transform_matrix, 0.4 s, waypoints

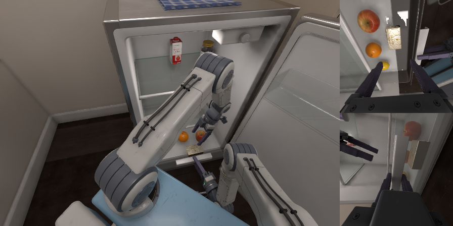R 602 117 187, 57 82 -11, -6 -9 -99, 26. L 691 158 267, -24 24 -94, -70 -71 0, 75. Camera 227 42 961, 57 36 -74, 53 -85 0
right matrix: 0.820 -0.065 0.568 0.602 -0.572 -0.086 0.816 0.117 -0.004 -0.994 -0.107 0.187; gripper: 0.026
left matrix: 0.670 -0.701 -0.245 0.691 -0.660 -0.714 0.236 0.158 -0.340 0.003 -0.940 0.267; gripper: 0.075

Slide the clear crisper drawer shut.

right matrix: 0.820 -0.071 0.568 0.661 -0.573 -0.103 0.813 0.175 0.001 -0.992 -0.125 0.186; gripper: 0.012
left matrix: 0.623 -0.746 -0.234 0.660 -0.701 -0.666 0.254 0.160 -0.345 0.006 -0.938 0.386
